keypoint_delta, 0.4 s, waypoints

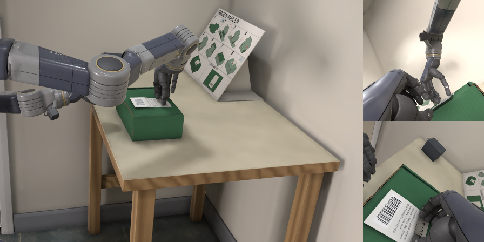R -14 497 1312, 1 100 0, -30 0 96, 32, tips 15 23 125, 21 69 125, 4 70 125, -12 70 121, -27 72 109. L -150 491 1263, 83 44 34, -42 90 -14, 14, tips 15 -32 125, 21 -62 125, 4 -61 125, -12 -62 122, -27 -64 109. Base. Camera 1389, 4 40 92, 100 -9 0

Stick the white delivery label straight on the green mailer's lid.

R497507498501500494499500502t500501499i500500501m499503502l500500500 L519521500467544476475561480t500500500i500500500m500500500r500501500l500500500 B500500500
